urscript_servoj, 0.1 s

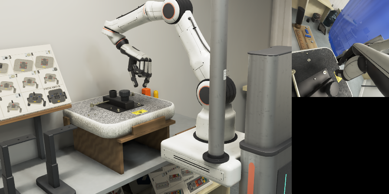R joints -3 26 82 -67 142 91, 522 -19 366, -12 14 -98, -84 -55 2, 8, tips 21 46 177, 22 88 179, 9 62 107, -14 57 93, -30 56 84. Torso joints 542. Base. Camera -692 1026 748, 72 -64 -27, -67 -74 -3
servoj([-0.0590, 0.4491, 1.4335, -1.1622, 2.4764, 1.5905])
rq_move(241)
set_thumb([0.021, 0.046, 0.177])
set_index([0.022, 0.088, 0.179])
set_middle([0.009, 0.062, 0.107])
set_ring([-0.014, 0.057, 0.093])
set_little([-0.030, 0.056, 0.084])
set_torso([0.542])
set_base([0.000, 0.000, 0.0000])

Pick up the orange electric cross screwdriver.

rq_move(120)
set_thumb([0.021, 0.000, 0.179])
set_index([0.026, 0.130, 0.181])
set_middle([0.006, 0.096, 0.166])
set_little([-0.030, 0.055, 0.084])
set_base([0.000, 0.000, -0.0004])
